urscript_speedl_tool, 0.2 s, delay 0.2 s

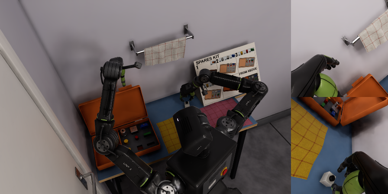R 103 1088 1050, -1 99 17, -100 0 -4, 18, tips 15 24 124, 16 70 125, 6 44 74, -10 40 66, -21 39 60. L -216 681 874, -4 94 34, 12 34 -93, 96, tips 15 12 123, 21 -106 124, 4 -106 125, -13 -107 122, -28 -104 102. Base. Camera 1152, -10 69 71, 99 15 0

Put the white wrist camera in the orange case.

speedl(in_tool([0.001, 0.007, 0.001, 0.00, 0.00, 0.00]), a=5) # right
rq_move(205) # right
set_thumb([0.000, 0.000, 0.000]) # right
set_index([0.000, 0.000, 0.000]) # right
set_middle([0.000, 0.000, 0.000]) # right
set_ring([0.000, 0.000, 0.000]) # right
set_little([0.000, 0.000, 0.000]) # right
speedl(in_tool([0.000, 0.000, 0.000, 0.00, 0.00, 0.00]), a=5) # left
rq_move(0) # left
set_thumb([0.000, 0.000, 0.000]) # left
set_index([0.000, 0.000, 0.000]) # left
set_middle([0.000, 0.000, 0.000]) # left
set_ring([0.000, 0.000, 0.000]) # left
set_little([0.000, 0.000, 0.000]) # left
set_base([0.000, 0.000, 0.00])
